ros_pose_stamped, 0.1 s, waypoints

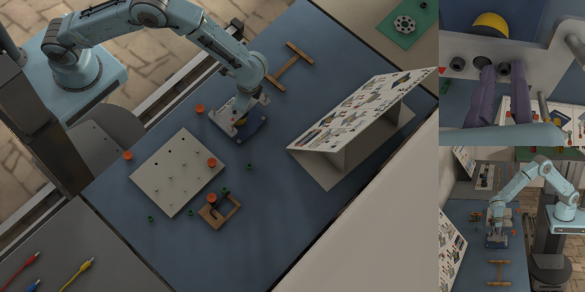R 351 -495 904, 0 1 -100, 94 35 1, 17. Base. Camera -267 -945 2387, 28 25 -93, 70 -72 2
pose: {position: {x: 0.3513, y: -0.4954, z: 0.9036}, orientation: {x: -0.571, y: -0.821, z: -0.005, w: 0.001}}
gripper: {position: 0.0174}
base: {forward: 0.0000, left: 0.0000, turn_left: 0.000}

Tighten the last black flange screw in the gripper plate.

pose: {position: {x: 0.3506, y: -0.4932, z: 0.9039}, orientation: {x: -0.452, y: -0.892, z: -0.006, w: 0.000}}
base: {forward: -0.0005, left: 0.0000, turn_left: 0.000}
